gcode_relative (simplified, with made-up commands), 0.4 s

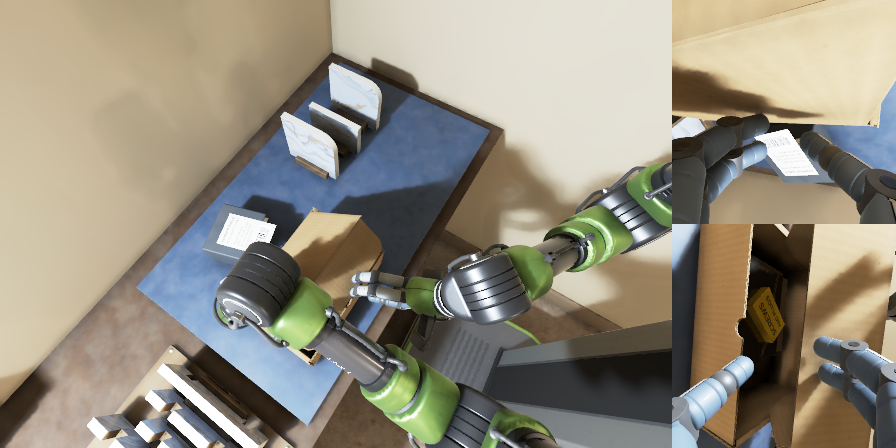R 406 104 173, 81 25 -53, 50 16 85, 47, tips 0 -32 146, 12 31 146, -12 34 147. L 568 185 188, 20 -40 -90, 37 88 -30, 24, tips 0 21 146, 12 -20 146, -12 -20 147. Base. Camera 358 244 795, 24 -33 -91, -85 -52 -4

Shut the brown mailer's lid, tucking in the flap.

T1 G91 G1 X7.8 Y0.0 Z-32.1 A0.0 B0.0 C0.0 S46.1
T1 M100 (middle) 0.0 -2.4 0.0
T2 G91 G1 X-9.9 Y0.4 Z-7.7
